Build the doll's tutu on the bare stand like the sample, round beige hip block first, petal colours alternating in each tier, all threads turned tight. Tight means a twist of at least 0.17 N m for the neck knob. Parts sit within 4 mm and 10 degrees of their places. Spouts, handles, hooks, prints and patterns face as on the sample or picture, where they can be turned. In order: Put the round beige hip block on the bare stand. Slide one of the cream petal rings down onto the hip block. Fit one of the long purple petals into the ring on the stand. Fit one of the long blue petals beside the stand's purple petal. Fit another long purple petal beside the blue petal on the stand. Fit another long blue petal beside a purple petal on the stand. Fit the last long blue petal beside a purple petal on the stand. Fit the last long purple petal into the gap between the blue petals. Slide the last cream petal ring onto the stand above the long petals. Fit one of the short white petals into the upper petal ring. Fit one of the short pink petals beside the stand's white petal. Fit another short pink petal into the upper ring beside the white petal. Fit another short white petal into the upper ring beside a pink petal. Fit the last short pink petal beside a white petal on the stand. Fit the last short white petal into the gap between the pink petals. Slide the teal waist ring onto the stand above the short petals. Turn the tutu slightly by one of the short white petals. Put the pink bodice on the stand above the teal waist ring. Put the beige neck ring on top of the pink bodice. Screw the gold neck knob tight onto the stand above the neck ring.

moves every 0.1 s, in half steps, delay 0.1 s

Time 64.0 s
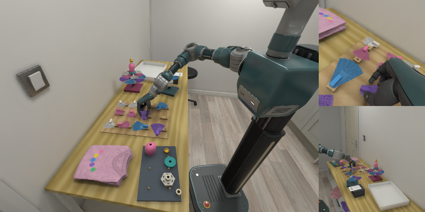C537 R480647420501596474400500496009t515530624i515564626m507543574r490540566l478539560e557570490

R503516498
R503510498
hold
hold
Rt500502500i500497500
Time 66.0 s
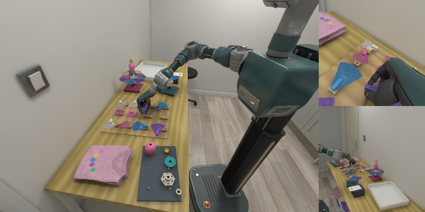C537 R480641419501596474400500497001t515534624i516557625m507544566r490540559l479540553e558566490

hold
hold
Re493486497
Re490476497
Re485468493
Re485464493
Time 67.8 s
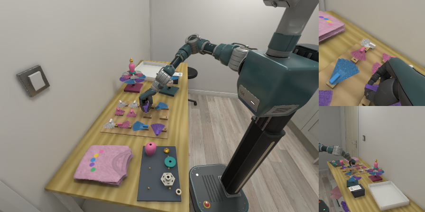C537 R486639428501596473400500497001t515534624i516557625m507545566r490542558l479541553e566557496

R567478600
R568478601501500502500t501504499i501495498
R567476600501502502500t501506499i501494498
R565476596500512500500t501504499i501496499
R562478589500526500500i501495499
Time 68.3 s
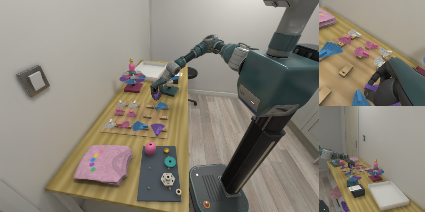C537 R503633454499596473400499498001t516534624i516557625m507545566r490542558l479541553e600560504

R557484578500544500500i501496499
R549486566500558500500i501495498
R544486560498564501500t501506499i501494498m500500499
R544486560498564501500t501507498i501492497m500500498r499501499l500500499e569524484
R544486560500564503500t501509497i501491497r499501498e559532480
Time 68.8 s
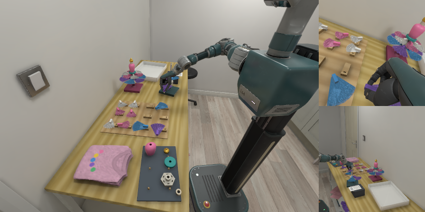C537 R515629473487596475409499542001t516534624i517557625m507545565r490542558l479541553e622565501

R543486558500564503500t501510497i501490497m500500498l500501498e551528482
R543486558500566503500t501511497i501489496e537522484
R543486558500566500500r500501499e530524487
R540488557500564500500i502488496
R540488557501564502500
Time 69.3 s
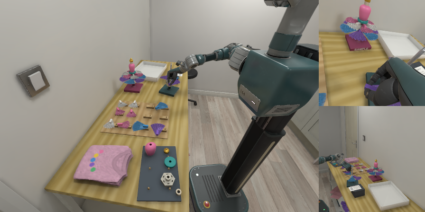C537 R525626488474595485443497582000t516535624i516556625m507545563r490543556l478542551e632570497

R540488557501566502500
R540488557501564502500
R537490560503556500500e494512499
R530496560502548499500e493514500
R516510547500530500500t501509497i502491496
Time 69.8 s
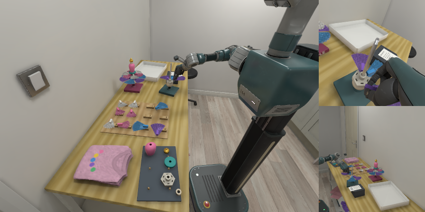C537 R536623505468595504500495600000t516535624i516555625m507545563r490543556l478542551e632574496

R501518529t500505498i501495498
R496514512t500504499i500496499m500500501r500500501l500499501
R497504502m500500502r500499501
Rr500499502l501499502
Rt501505499i501494498
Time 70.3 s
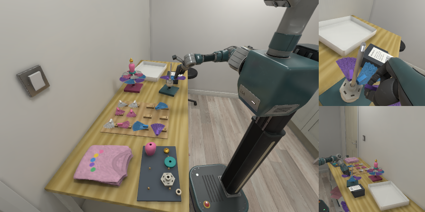C537 R537625511469595507508496600001t516535624i516556625m507545564r490542557l478541552e632574497

hold
R496500498502498506500
R492500496504494512500
R492502496503492515500
R492502496504492517500
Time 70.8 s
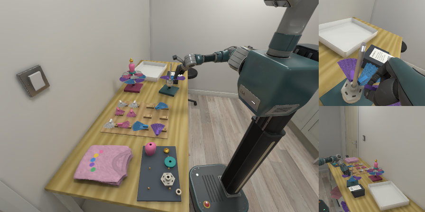C537 R535625511463593507506494600001t516534624i516555625m507545565r490542558l479541553e634575496

R492502496505492514500
R494502495504494509500
R498504497
R499506498
R499506498
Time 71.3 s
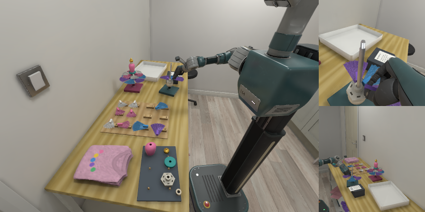C537 R534626511456589508502492600001t516534624i516556625m507545565r490542558l479541553e637576494

R499506498
R497504500
R497504500
R496504498
R500506497
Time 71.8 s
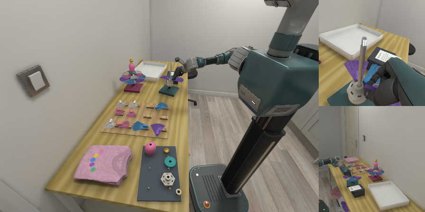C537 R533628511456589508502492600001t516534624i516556625m507545565r490542558l479541553e636576495

R502508496
R503512498
R502512499
R499508498
hold
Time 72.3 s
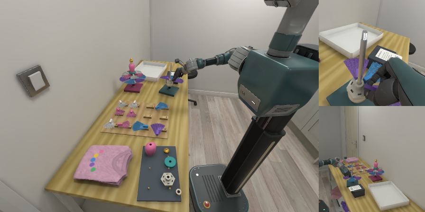C537 R534630511456589508502492600001t516534624i516556625m507545565r490542558l479541553e636576495

hold
R500496503500486500500
R500492507500470500500
R501494509500464500500t500507498m500499501
R499496508500462500500t500506498e532484487
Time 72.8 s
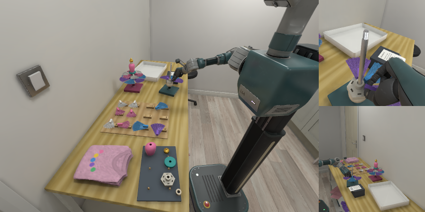C537 R533630512455589502489493599001t516534624i516556625m507545565r490542558l479541553e641574493

R497498510500462500500
R497498510501464502500t500506498
R496498508501464502500
R496498508501464502500t500506499
R495498506500462500500
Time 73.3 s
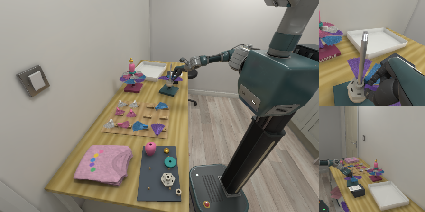C537 R533630514457589487457493590000t516534624i516556625m507544566r490542558l479541553e644566492

R493500507500464500500
R492500506500464500500
R492500506500464500500
R494498502500472500500
R494500499500482503500
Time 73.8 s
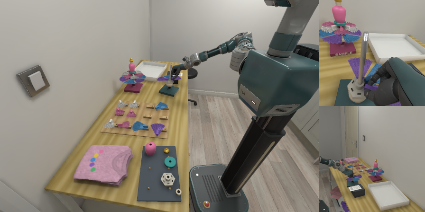C537 R532630516463590475432493573000t516534625i516556625m507544566r490542558l479541553e638550496

R496500501500488503500
R498498504501490502500
R498500501502488499500e417430504
R495502496500484500500e401432501
R493506497500476500500
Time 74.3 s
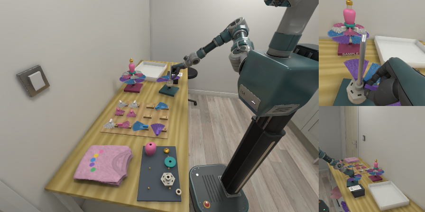C537 R531629517466589470423492564000t516534625i516556625m507544566r490542558l479541553e623532498

R492506499500468500500
R493508500500462500500
R496508501499468498500
R499508498499482498500
Rt500508498i501493498
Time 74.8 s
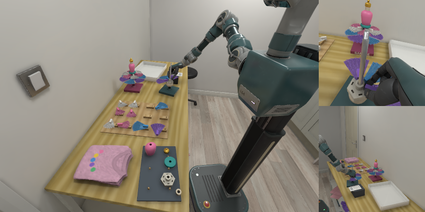C537 R529630518476589462408493540000t516535624i516556625m507544566r490542558l479541553e602526498

Rt500509497i501491497m500501499r500500499l500500499
Rt500510497i502490497m500501498r500501498
R500500497i502489496l500501498
Rm500500498
hold
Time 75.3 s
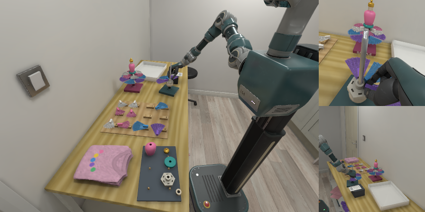C537 R529630518477589461408493539000t516535624i516556625m507545564r490543557l478541552e602525498

R500500497
hold
R500498497
hold
hold
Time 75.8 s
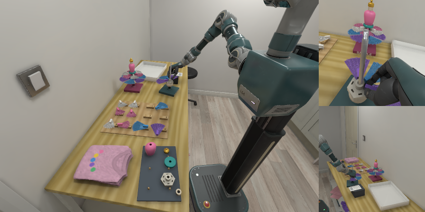C537 R529630518477589461408493539000t516535624i516556625m507545563r490543556l478542551e602525498

hold
Rt501506498i501494498
Rt500501500i500499500
Rt500499500i500501500
Rt500498500i500502500
Rt500498500i500502500
